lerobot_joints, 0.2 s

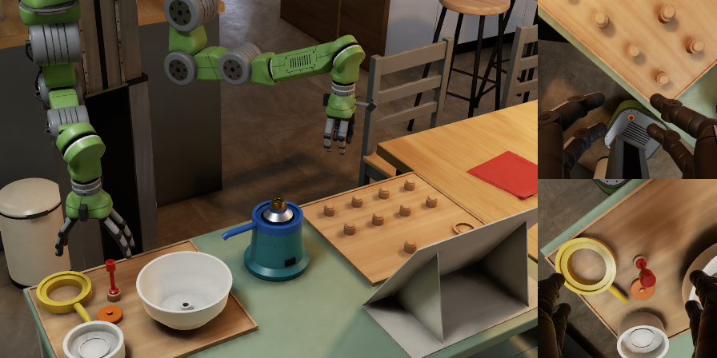R joints 21 -22 93 46 112 158 44, 453 -338 153, 1 1 -100, 68 73 1, 126, tips 19 -74 147, 18 74 147, -18 74 147, -18 -74 147. L joints 23 -6 96 23 119 149 -144, 493 368 182, 0 0 -100, 49 -87 0, 46, tips 18 31 147, 18 -31 147, -18 -30 146, -18 30 146. Torso joints 653. Base. Camera 1677 -914 1144, -64 56 -53, 65 76 2
{"right_j1.pos": 21.0, "right_j2.pos": -22.2, "right_j3.pos": 92.6, "right_j4.pos": 46.2, "right_j5.pos": 112.2, "right_j6.pos": 157.6, "right_j7.pos": 44.0, "right_grip.pos": 100, "right_thumb_x.pos": 18.8, "right_thumb_y.pos": -73.9, "right_thumb_z.pos": 146.9, "right_index_x.pos": 18.4, "right_index_y.pos": 73.9, "right_index_z.pos": 146.8, "right_middle_x.pos": -18.4, "right_middle_y.pos": 74.1, "right_middle_z.pos": 147.0, "right_ring_x.pos": -18.4, "right_ring_y.pos": -73.7, "right_ring_z.pos": 146.7, "left_j1.pos": 22.5, "left_j2.pos": -6.1, "left_j3.pos": 95.8, "left_j4.pos": 23.5, "left_j5.pos": 119.0, "left_j6.pos": 149.0, "left_j7.pos": -144.2, "left_grip.pos": 36, "left_thumb_x.pos": 18.4, "left_thumb_y.pos": 30.8, "left_thumb_z.pos": 146.6, "left_index_x.pos": 18.4, "left_index_y.pos": -31.2, "left_index_z.pos": 146.7, "left_middle_x.pos": -18.4, "left_middle_y.pos": -30.2, "left_middle_z.pos": 146.3, "left_ring_x.pos": -18.4, "left_ring_y.pos": 30.1, "left_ring_z.pos": 146.0, "t1.pos": 653.1, "forward.pos": 0.0, "left.pos": 0.0, "turn_left.pos": 0.0}

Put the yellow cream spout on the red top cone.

{"right_j1.pos": 27.6, "right_j2.pos": -26.0, "right_j3.pos": 91.9, "right_j4.pos": 49.5, "right_j5.pos": 114.4, "right_j6.pos": 154.6, "right_j7.pos": 39.3, "right_grip.pos": 100, "right_thumb_x.pos": 18.8, "right_thumb_y.pos": -73.8, "right_thumb_z.pos": 147.0, "right_index_x.pos": 18.4, "right_index_y.pos": 73.4, "right_index_z.pos": 147.0, "right_middle_x.pos": -18.4, "right_middle_y.pos": 73.4, "right_middle_z.pos": 147.2, "right_ring_x.pos": -18.4, "right_ring_y.pos": -73.7, "right_ring_z.pos": 146.7, "left_j1.pos": 22.5, "left_j2.pos": -6.0, "left_j3.pos": 95.8, "left_j4.pos": 23.5, "left_j5.pos": 119.0, "left_j6.pos": 148.9, "left_j7.pos": -144.1, "left_grip.pos": 36, "left_thumb_x.pos": 18.3, "left_thumb_y.pos": 31.2, "left_thumb_z.pos": 146.7, "left_index_x.pos": 18.4, "left_index_y.pos": -31.4, "left_index_z.pos": 146.5, "left_middle_x.pos": -18.4, "left_middle_y.pos": -29.9, "left_middle_z.pos": 146.5, "left_ring_x.pos": -18.4, "left_ring_y.pos": 29.6, "left_ring_z.pos": 146.2, "t1.pos": 653.2, "forward.pos": 0.0, "left.pos": 0.0, "turn_left.pos": 0.0}
